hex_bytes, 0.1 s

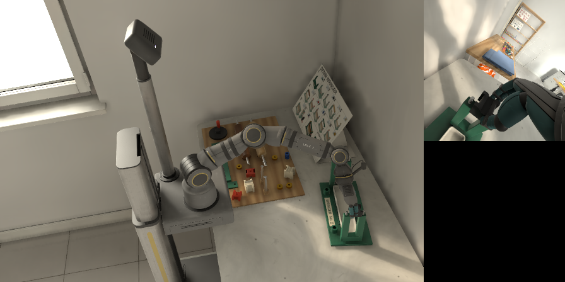R 366 1341 1024, 18 98 1, -5 2 -100, 31, tips 12 15 104, 18 59 105, 3 59 105. Base. Camera 2283, -8 67 73, 99 12 0

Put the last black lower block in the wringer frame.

8037FF814800800800CBE800800800800800800800800800800800800
